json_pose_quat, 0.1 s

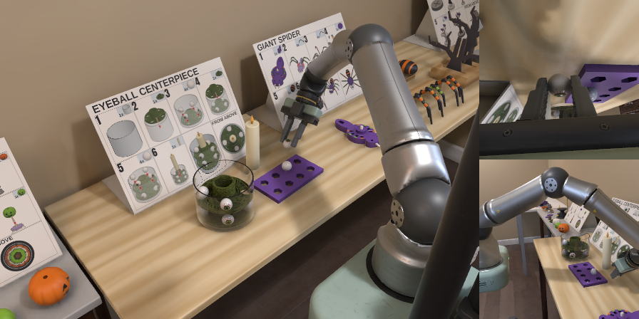R 564 -192 38, -13 65 -75, -97 -22 -3, 27. Base. Camera -196 608 788, 63 -50 -60, -64 -76 -4
{"arm": {"position": [0.564, -0.192, 0.038], "rotation": [0.229, -0.735, 0.579, 0.267], "gripper": 0.027}, "base": [0.000, 0.000, 0.000]}

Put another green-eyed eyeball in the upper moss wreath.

{"arm": {"position": [0.555, -0.192, 0.061], "rotation": [0.244, -0.789, 0.526, 0.203], "gripper": 0.000}}
